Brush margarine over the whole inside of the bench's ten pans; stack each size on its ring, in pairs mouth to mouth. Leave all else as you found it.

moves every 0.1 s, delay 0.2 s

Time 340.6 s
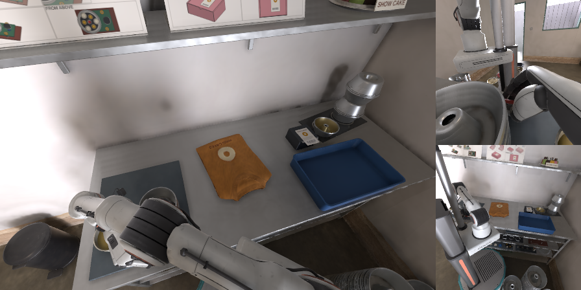C550 R447688285565576508533482407007t522553675i534583678m509580679r486557589l470556580e471594274 E526550

R486467494497501511500t501516495i498492497m500489495r500501496l500501497
R474469489494502518500t501518494i498492497r500501496l500501497
R465471485493501524500t502522492i498490496m499488494r499501496l500501497
R460471486493499527500t502525491i498489496m499487493r499501497
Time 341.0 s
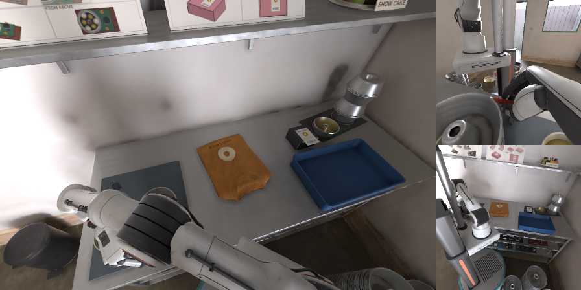C550 R442677283556583506534483407007t522551676i533582677m509579679r486558584l470558576e474586272 E526550

R457465492495498529500t502522492i498490496m499488494r499502498l500501498
R458460502498496529500t502524491i498489496m499487493
R460456511500495529500t502525491r500502499
R463460516501494528500r500502499
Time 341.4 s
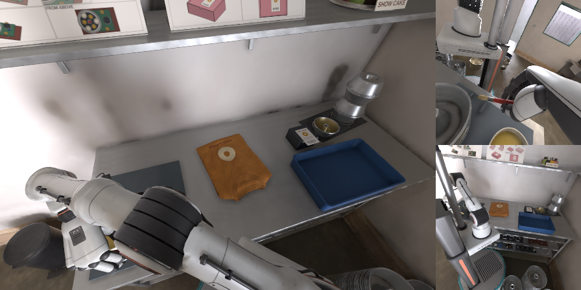C550 R422664278519598499541491409007t522552676i533581677m509579678r486559580l469559573e480572269 E526550

R467473516501495526500
R472487513500496521500
R479496510500496516500
R486500507500497511500
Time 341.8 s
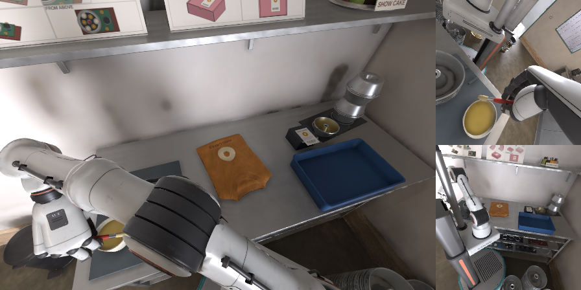C550 R404650284480598500549510413007t522552676i534581677m509579678r486561579l469559572e487563268 E526550

R495501503
Rt501520493i498490496m499489495
R501500500t500516495i498492497m499491496
hold
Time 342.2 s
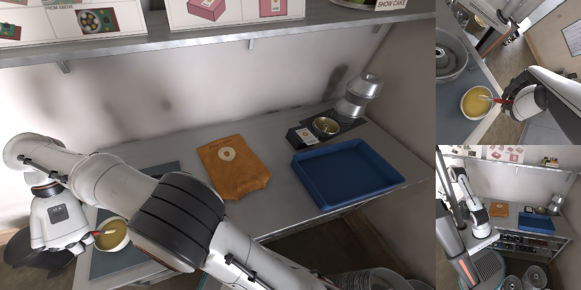C550 R398650286468595499550516415007t522552676i534581677m509579678r486561579l469559572e489562269 E526550

hold
R502501501503499501500
R503503502506498501500
R504504501509496501500t501518494i499491497
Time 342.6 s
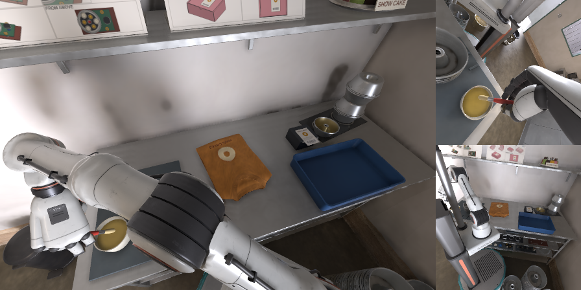C550 R398650287468595499550516415007t521551676i533582677m509579678r486561579l469559572e489562269 E526550

R504506501510495500500t501517494i499492497
R503512501507497500500t501520493i498491496m500490495
R502518501t501518494i498491497m500491496
R501519498t500517494i498492497
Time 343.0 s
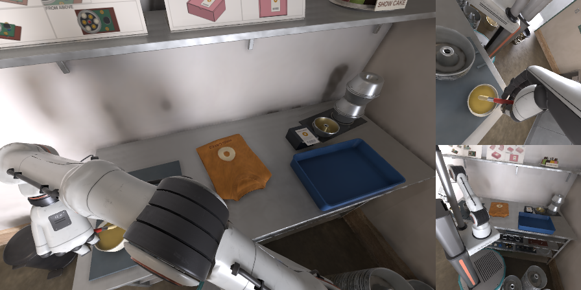C550 R398652288467594508554526420007t521551676i534581677m509579679r486561579l469559572e490559266 E526550

R499515495
R494508489t501519493i498490496m499490495
R490502484t501517495i499492497m499491496
R489500481
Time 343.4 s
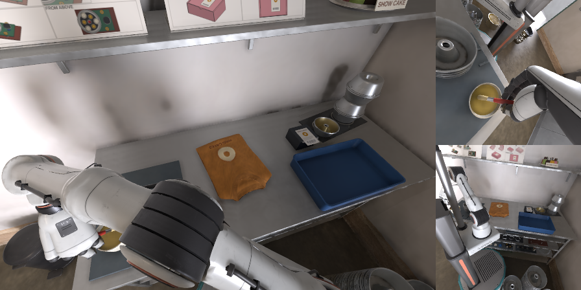C550 R397660286467594510555528421007t521551676i533581677m509579679r486561579l469559572e488560265 E526550

R489499481
R490499483
R491497485
R496489493
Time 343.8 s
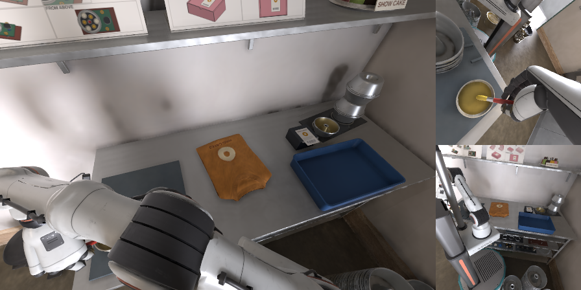C550 R392660279468594511555528421007t521551676i534581677m509580679r486561579l469559572e485562263 E526550

R502479501499500501500
R508473507498500502500t501518494i498492497m499490495
R515473511495500502500t501517494
R524474517492500502500t502518494
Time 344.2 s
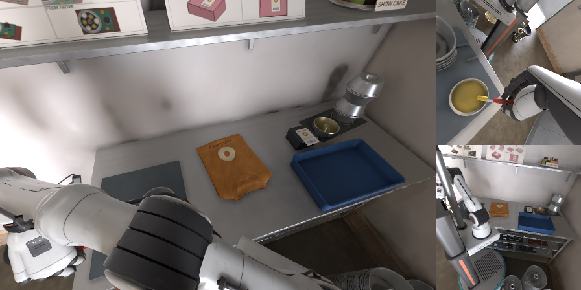C550 R391655276467594510554528421007t521552676i534581677m509579679r486561579l469559572e485562261 E526550

R534475523489500504500t502521493i498490497m499489495
R540475526487500505500t502523491i498489496m499488494
R543474527487500506500t502525491i498488496m499487494
R544475525488500506500
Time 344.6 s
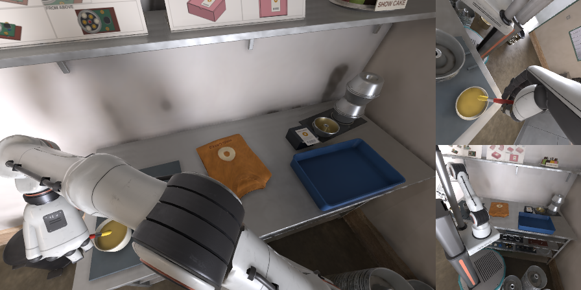C550 R402644283462592498553521418007t521552676i533581677m509579679r486561579l469559572e494555265 E526550

R544476522489501507500t502524491
R546478522490501507500
R547481522490501507500
R548487522490501507500
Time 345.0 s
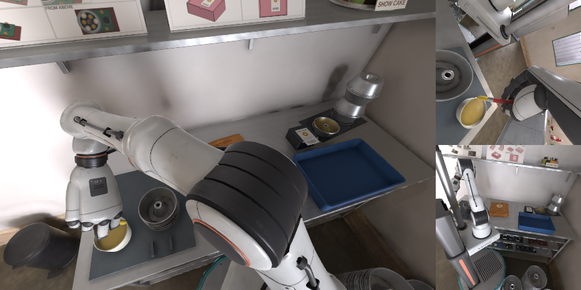C550 R417634291453587485551513415007t521552676i534581677m508579679r486561579l469559572e509546269 E526550

R549493522491501507500
R545498520492501507500
R538502516493502505500
R529503511495501503500
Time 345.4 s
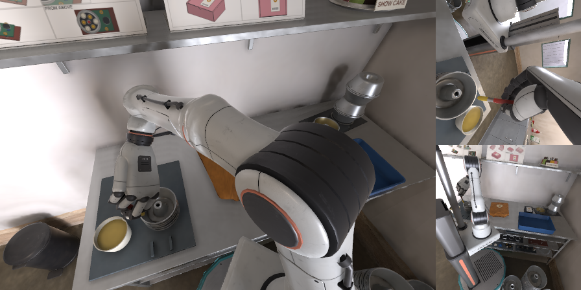C550 R437627300442578475548507413007t521552676i534581677m508579679r486561579l469559572e521541270 E526550

R520503507497500502500
R511502503498500501500
Rt502521493i497489496m500489495
Rt501516495i498491497m500492497
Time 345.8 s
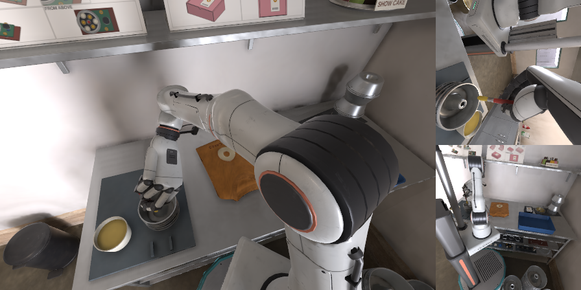C550 R450628306436571470546504411007t521552676i534581677m508579679r486561579l469559572e526540273 E526550

Rm500492496
hold
hold
R501512500500501499500
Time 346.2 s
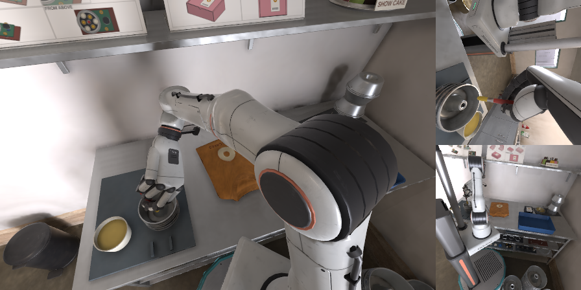C550 R450628306436571469546503411007t521551676i533581677m509579679r486561579l469559572e526541273 E526550

R503525500
R509527496t502518494i498491496m500491496
R516519494t502521493i498490496m499490496
R523509500t502524491i497488495m499489494
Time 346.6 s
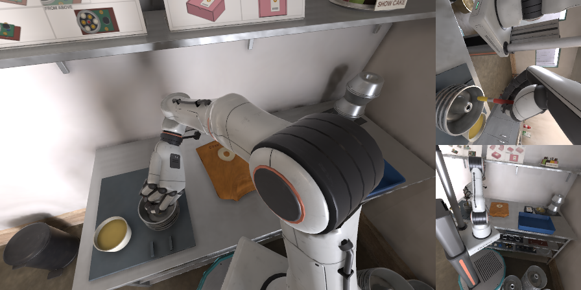C550 R450634306437571470545502411007t521551676i533581677m509579679r486561579l469559572e525542275 E526550

R524502512t503525490m499488494
R518499527t503525491
R510499538t502521492i498489495m499489495
R497500541t502523492i498488495
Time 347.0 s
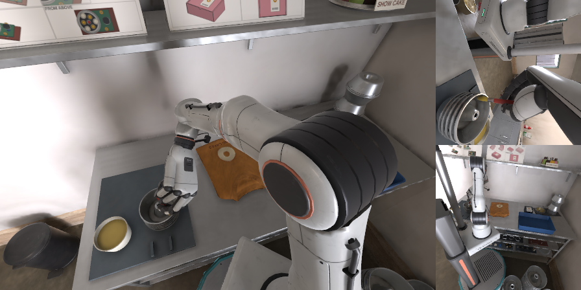C550 R459639308436571470545503411007t521552676i533581677m509579679r486561579l469559572e528541276 E526550

R485500539t503524491i498487495m499488495
R473500531
R464500522
R459499508
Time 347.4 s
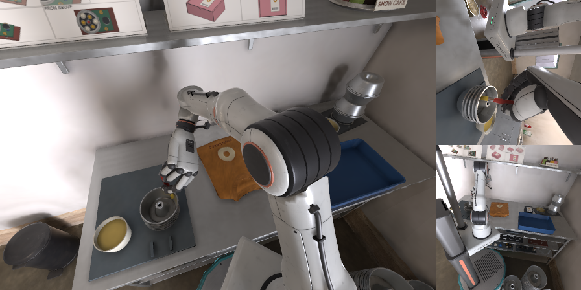C550 R457639325437571469545502411007t521552676i533581677m508579679r486561579l469559572e524549287 E526550

R457499496
R460498482
R467498472
R478498463
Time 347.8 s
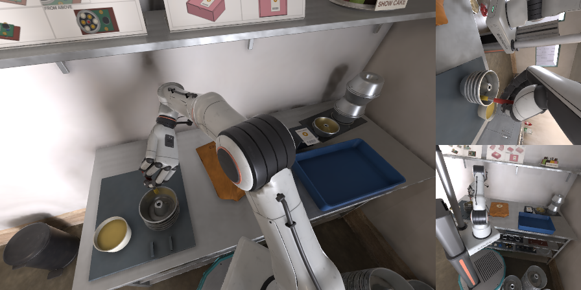C550 R442639329437572469546501411006t521552676i533581677m508578679r486561579l469559572e516557293 E526550

R489498457
R504498457
R517498460
R529498468
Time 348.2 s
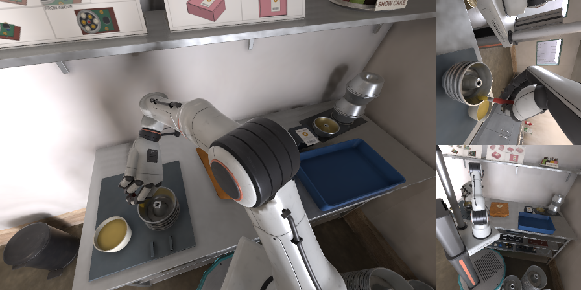C550 R432639312437572470545502411006t521552676i533581677m508579679r486561579l469559572e513552285 E526550

R537499476
R542499490
R543499502
R539500515
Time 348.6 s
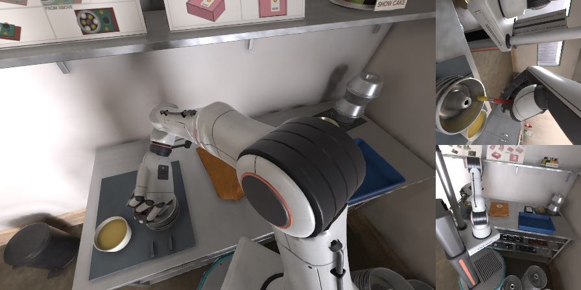C550 R444639300436571471544503410006t521552676i533581677m508579679r486561579l469559572e522543275 E526550

R534500526
R523500536
R512501540
R496506541
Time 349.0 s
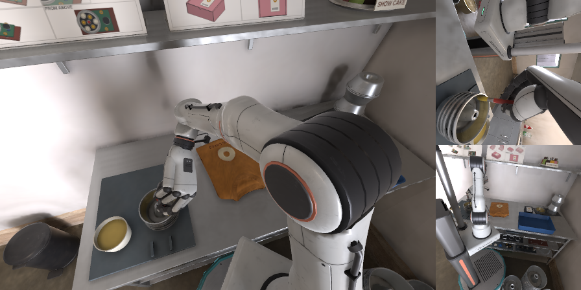C550 R459639308436571470545503411006t521552676i533581677m508579679r486561579l469559572e528541275 E526550

R483511536
R472513528
R466512518
R462512506
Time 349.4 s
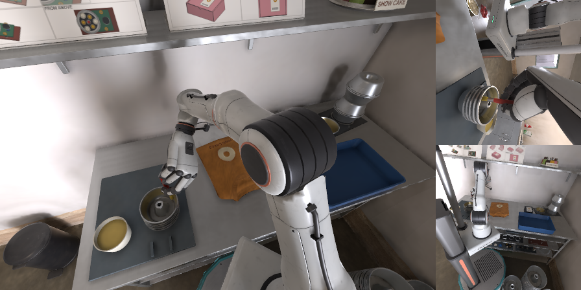C550 R457641323437571469545502411006t521552676i533581677m508579679r486561579l469559572e524549287 E526550

R462511494
R467506483
R473501476
R482499469
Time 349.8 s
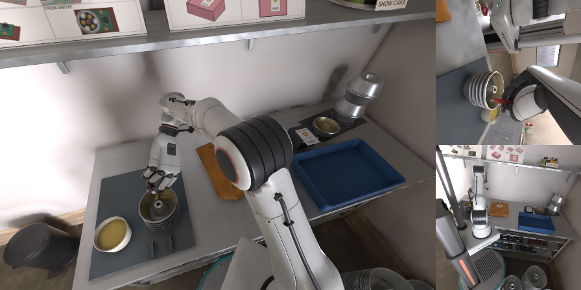C550 R441647326437572469546501411006t521552676i533581677m508579679r486561579l469559572e515558293 E526550

R491498464
R503498463t501524491
R514498466
R525499472
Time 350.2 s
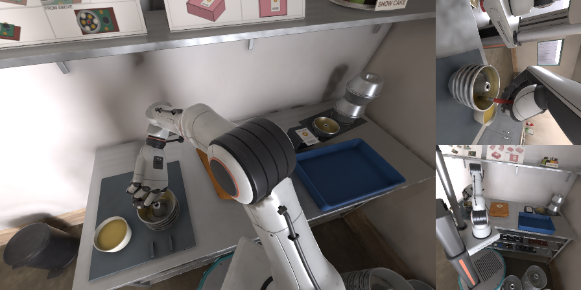C550 R434648312437572470545502411006t521552676i533581677m508579679r486561579l469559572e513554287 E526550

R532499480
R536499492
R536499500
R523499503
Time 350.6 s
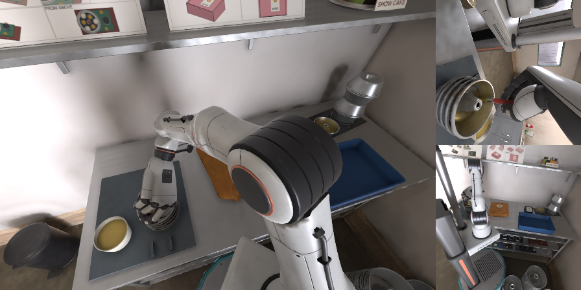C550 R442648303436571471544503410006t520552676i533581677m508579679r486561579l469559572e520545278 E526550

R508500501
hold
hold
hold
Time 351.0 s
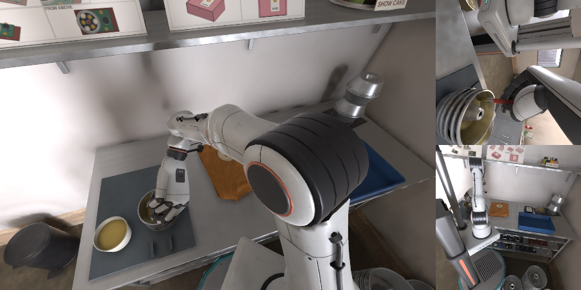C550 R452648303436571470545503411006t520552676i533580677m508579679r486561579l469559572e524543277 E526550

hold
R513499510
R523499522
R520499531499500500500t502521493m500490495
R510500535t503523492m500489494
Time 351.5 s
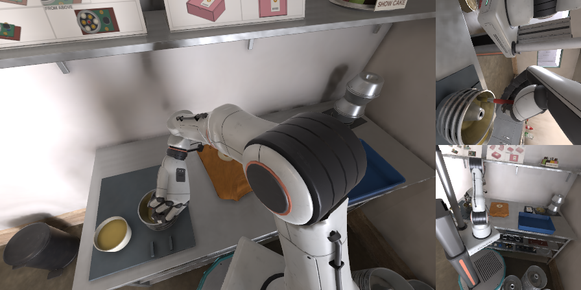C550 R454648304437571470545503411006t520552676i533580677m508579679r486561579l469559572e524543278 E526550

R497500535t503524491i497487495
R487500533
R477500526
R470499518
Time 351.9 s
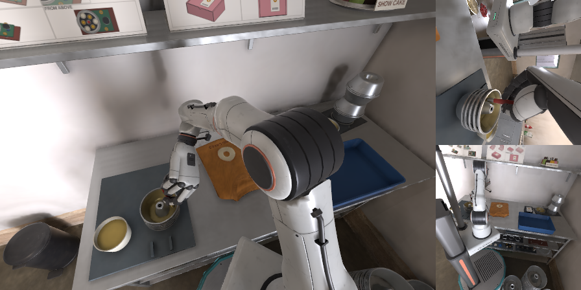C550 R458647319437571469545501411007t520552676i533580677m509579679r486561579l469559572e523549287 E526550

R465499507
R464499497
R467499485
R473497477
